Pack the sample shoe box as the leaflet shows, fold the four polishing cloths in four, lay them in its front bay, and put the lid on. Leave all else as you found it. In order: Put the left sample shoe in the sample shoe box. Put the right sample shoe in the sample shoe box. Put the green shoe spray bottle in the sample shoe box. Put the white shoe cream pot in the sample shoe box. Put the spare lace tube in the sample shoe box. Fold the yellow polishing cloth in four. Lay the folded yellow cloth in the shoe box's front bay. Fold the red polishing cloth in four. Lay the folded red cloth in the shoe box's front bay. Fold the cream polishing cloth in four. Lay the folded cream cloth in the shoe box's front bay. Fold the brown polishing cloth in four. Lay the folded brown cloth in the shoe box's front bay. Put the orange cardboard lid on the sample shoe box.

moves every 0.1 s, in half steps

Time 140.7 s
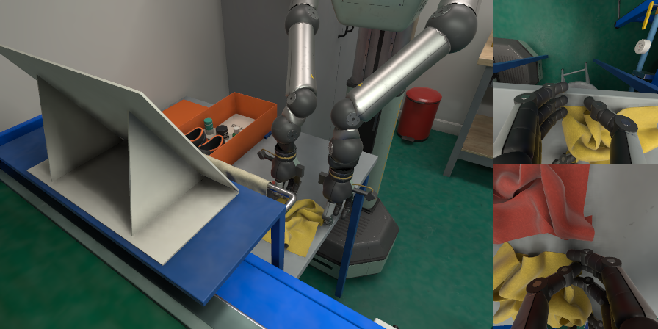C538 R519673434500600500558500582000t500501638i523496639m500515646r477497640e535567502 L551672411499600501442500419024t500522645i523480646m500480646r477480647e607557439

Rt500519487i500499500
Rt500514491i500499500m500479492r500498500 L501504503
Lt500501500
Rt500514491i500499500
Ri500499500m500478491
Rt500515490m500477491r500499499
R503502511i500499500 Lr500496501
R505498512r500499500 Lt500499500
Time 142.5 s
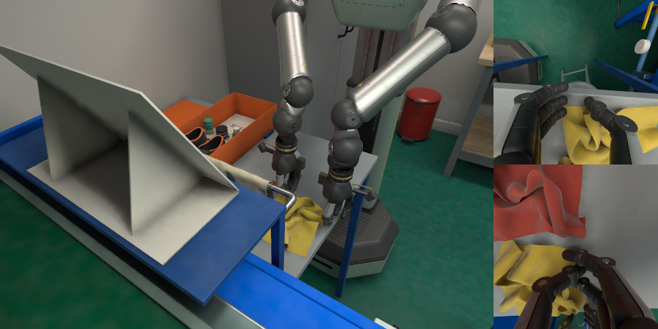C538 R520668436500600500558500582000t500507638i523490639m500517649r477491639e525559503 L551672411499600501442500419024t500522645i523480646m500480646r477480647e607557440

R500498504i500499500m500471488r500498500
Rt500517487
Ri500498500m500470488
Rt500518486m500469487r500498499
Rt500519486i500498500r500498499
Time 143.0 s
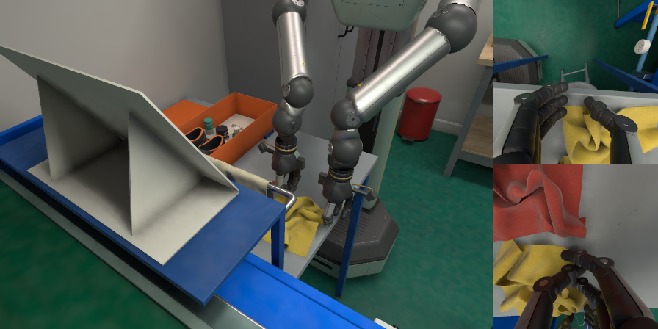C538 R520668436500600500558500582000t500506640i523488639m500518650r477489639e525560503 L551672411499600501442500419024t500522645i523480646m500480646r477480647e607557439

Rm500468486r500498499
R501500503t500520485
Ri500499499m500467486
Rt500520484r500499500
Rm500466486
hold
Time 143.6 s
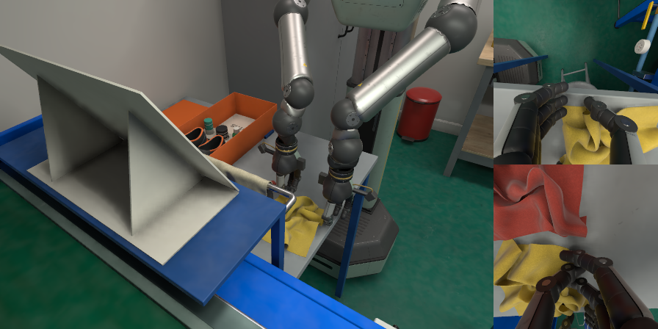C538 R520668435500600500558500582000t500507641i523487638m500519651r477488639e527560502 L551672411499600501442500419024t500522645i523480646m500480646r477480647e607557439

hold
hold
R500496509500502500500
R502496513i500499500m500466485 Lr500499501
R502496514500504500500r500499500
R503494515
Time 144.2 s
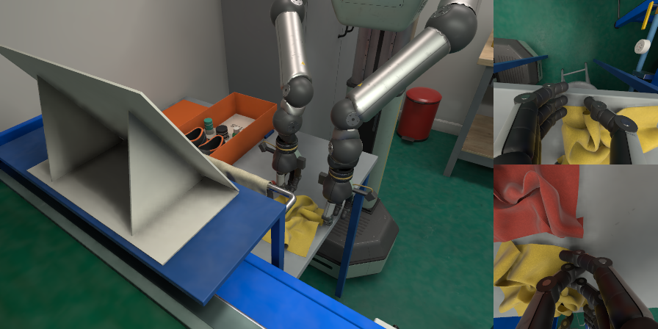C538 R520668437500600500559500580000t500507641i523486638m500519651r477487639e524559503 L551672411499600501442500419024t500522645i523480646m500480646r477480647e607557439

R503494515501504498500t500520483
R503494515t500520483
R502496517500504500500
R503494515m500465485
R502494514500504500500
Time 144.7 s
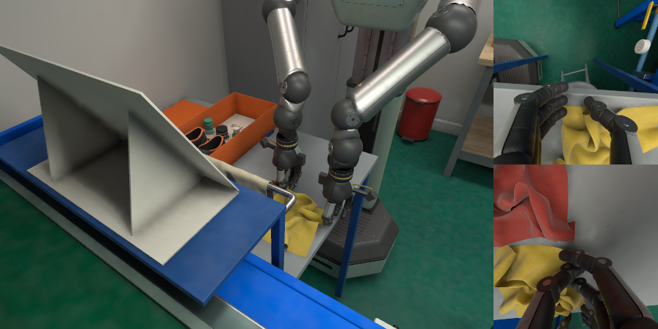C538 R521667440500600500562500579000t500507641i523486638m500519651r477487639e518557505 L551672411499600501442500419024t500522645i523480646m500480646r477480647e607557439

R502496514500504500500
R502496514500504500500
R502496514500504500500
R502496514500504500500
R502496514500504500500
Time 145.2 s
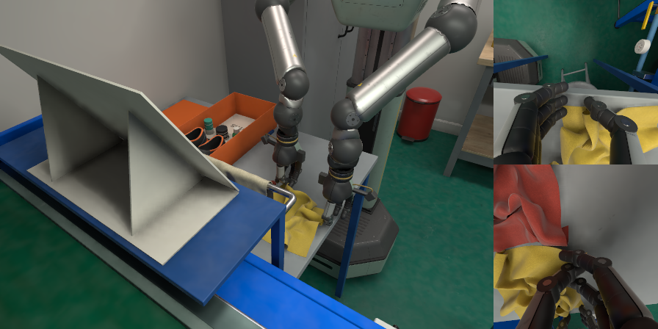C538 R521666443500600500565500576000t500507641i523486638m500519651r477487639e513555507 L551672411499600501442500419024t500522645i523480646m500480646r477480647e607557439

R500496513500504500500
R499496515500504500500 Lt500500499
R499496515500504500500
R500498513500504500500
R500498513500504500500 L503504504498500499500
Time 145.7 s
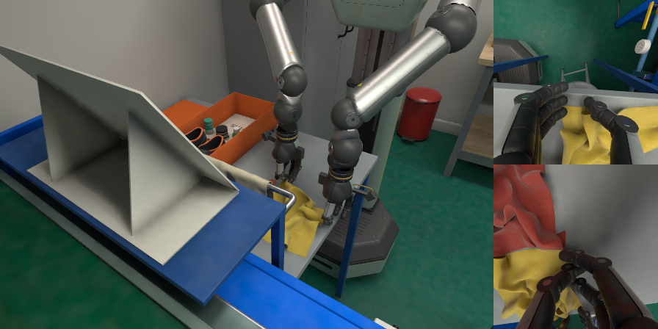C538 R521666446500600500568500574000t500507641i523486638m500519651r477487639e509555509 L551672411499600501442500419024t500522644i523480646m500480646r477480646e607557439

R500498513500504500500 Lt500500501
R500498513500504500500
R497498514500504500500
R497498514500504500500
R498498512500504500500 Lr500497501
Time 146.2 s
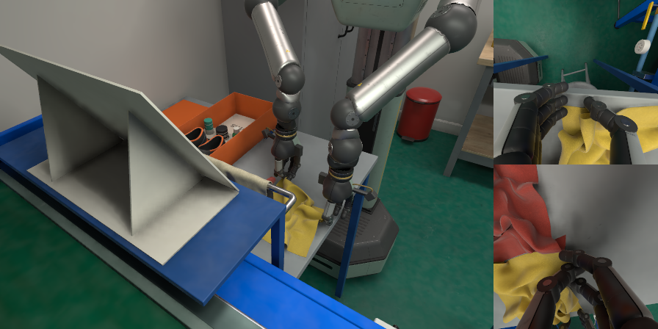C538 R520665449500600500571500571000t500507641i523486638m500519651r477487639e506554511 L551672411500600500442500419024t500521645i523480646m500480646r477480646e607557439

R498500512500504500500
R495500513500504500500
R497500514 Lr500497502
R498498512500504500500 Lt500501500
R496498512
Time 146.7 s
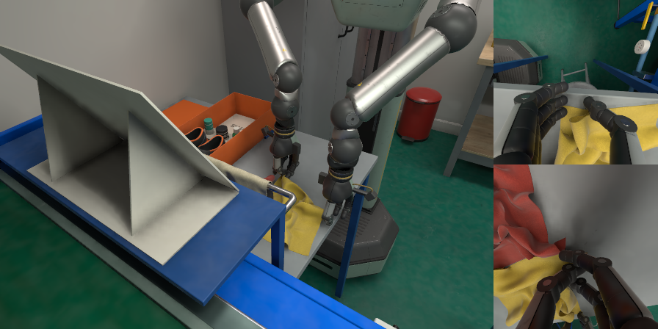C538 R519666452500600500573500568000t500508641i523486638m500519651r477487639e503554513 L551672411500600500442500419024t500521645i523480646m500480646r477480647e607557439

R495498513500504500500
R495500513
R496500512500502500500
R494500511500504500500
R494498512500504500500
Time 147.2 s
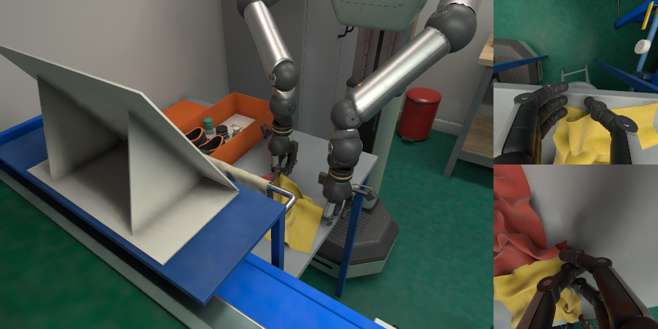C538 R518666455500600500575500566000t500507641i523486638m500519651r477487639e500554515 L551672411500600501442500419025t500522645i523480646m500480646r477480647e607557439

R495500513500504500500
R494500511
R494500511500502500500
R496500512500502500500
R497500510500502500500
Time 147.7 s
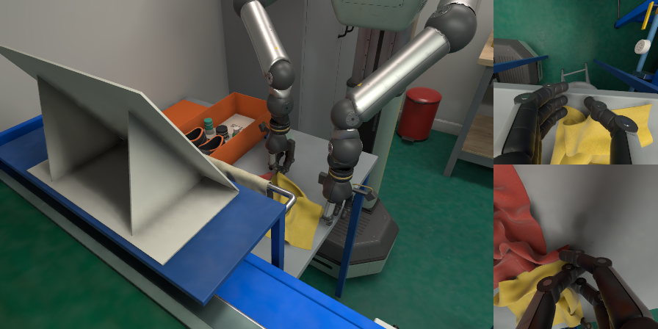C538 R517666457500600500577500564000t500508641i523486638m500519651r477487639e497554518 L551672411500600501442500419025t500522645i523480646m500480646r477480647e607557439

Lr500496501
R499498502
hold
hold
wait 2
R501498498
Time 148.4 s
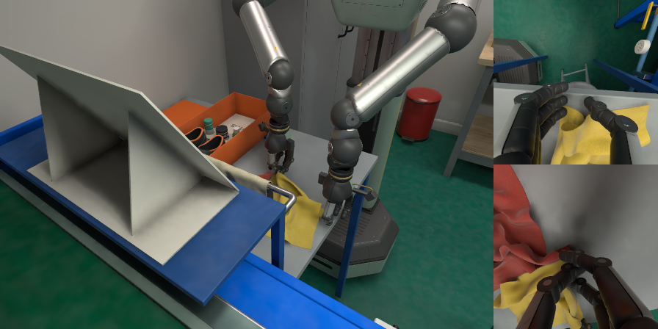C538 R516666458500600500577500564000t500507641i523486638m500519651r477487639e497554518 L551672411500600500442500419024t500522645i523480646m500480646r477480646e607557439

hold
hold
R501500503
hold
hold
R502498505 L503504506r500496502
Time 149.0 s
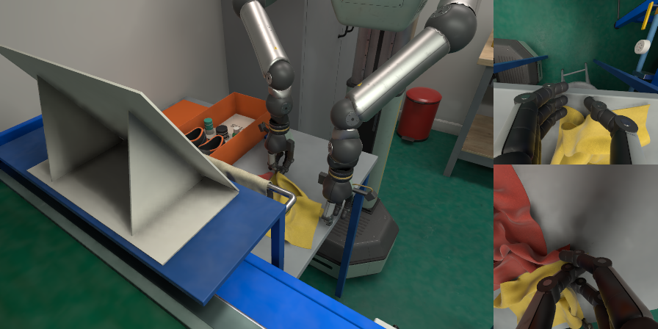C538 R516666457500600500577500564000t500507641i523486638m500519651r477487639e497554518 L551672411500600500442500419024t500522645i523480646m500480646r477480646e607557439

R503498506 L506504510
R503498508 L508502515r500496502
R503498511500498500500 L509502518
R504498513 L510504519
R505498516500498500500 L512504520
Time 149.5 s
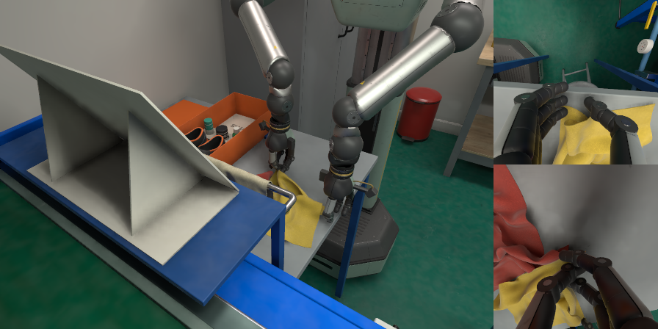C538 R517666460500600500576500564000t500508641i523486638m500519651r477487639e496554519 L552672415499600500442500419025t500522645i523480646m500480646r477481646e609556438

R505500516 L513502523
R506500514500498500500 L513502523r500494502
R506498514500498500500 L511504522
R503498515500498500500 L511504522
R503498515500498500500 L513502523r500494502
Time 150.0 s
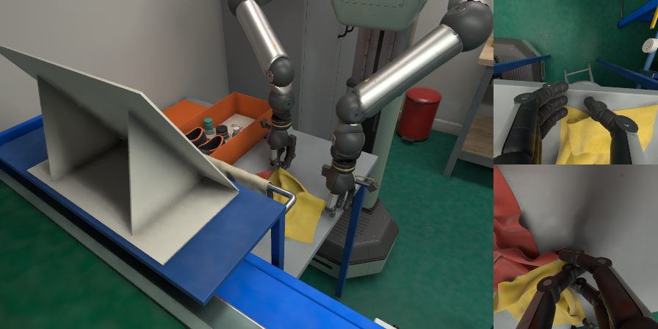C538 R518666464500600500575500566000t500508641i523486638m500519651r477487639e493554521 L555672420499600500442500419025t500522645i523480646m500480646r477481646e613555436

R506500514500498500500 L513502523
R506500514500498500500 L514504521r500494502
R505498516500498500500 L512504520r500494502
R503498515500498500500 L511502522
R504498513500498500500 L511502522
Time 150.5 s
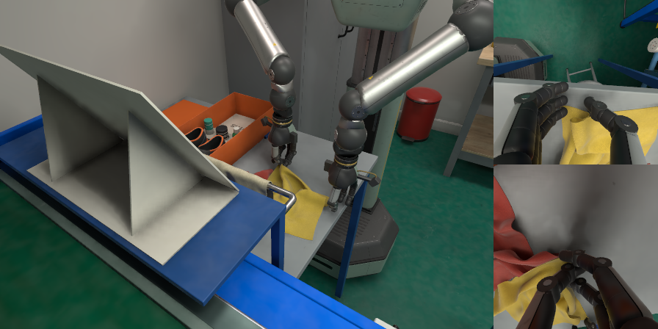C538 R519666467500600500574500567000t500507641i523486638m500519651r477487639e491554523 L557672425499600500442500419025t500522645i523480646m500480646r477480647e616554434

R506500514500498500500 L512504520r500493502
R505500516500498500500 L514504521
R505500516500498500500 L513504523
R504498513500498500500 L511502522
R504498513500496500500 L512504520
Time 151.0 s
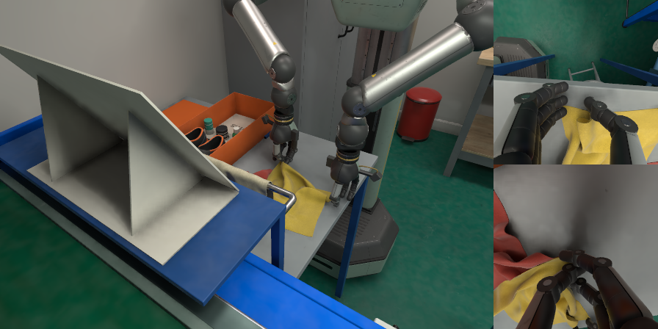C538 R520666471500600500572500569000t500508641i523486638m500519651r477487639e490554525 L560672430499600500442500419025t500522645i523480646m500480646r477479647e619554433

R504498513 L511504517
R503498511 L510504514
R503500506 L508504511
R503500504 L505504507
Lr500495501
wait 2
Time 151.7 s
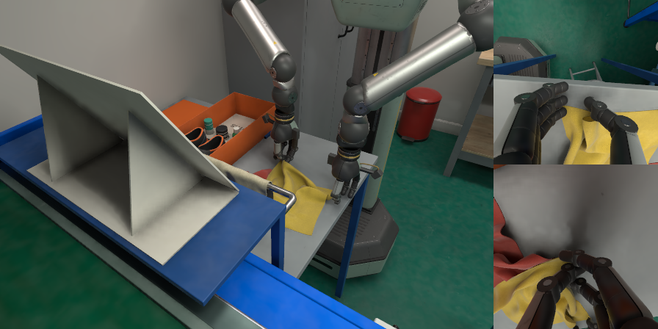C538 R521666472500600500572500570000t500508641i523486638m500519651r477487639e489554526 L561672432499600500442500419025t500522645i523480646m500480646r477479646e620554433

L504498502r500495502
L504492502499498497500t500499500i500501500m500501500r500499501
L504486502t500496499r500502500
L501484503498498499500t500492498i500503499m500503499r500506498
L498488508498496499500t500500501i500500501m500500501r500503499
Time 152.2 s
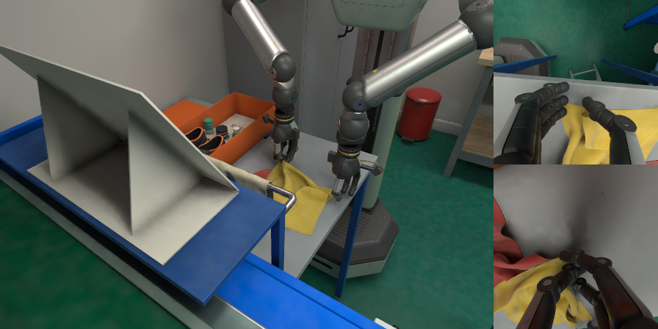C538 R521666472500600500572500570000t500508641i523486638m500519651r477487639e489554526 L561670432501600500443500418019t500518644i523482646m500482646r477481646e620553433

L495494513500494500500t500502501i500500501m500500501
L490496520500496500500t500503501
L484498526500496500500t500501500r500501500
L483498525500496500500
L486500522500496500500
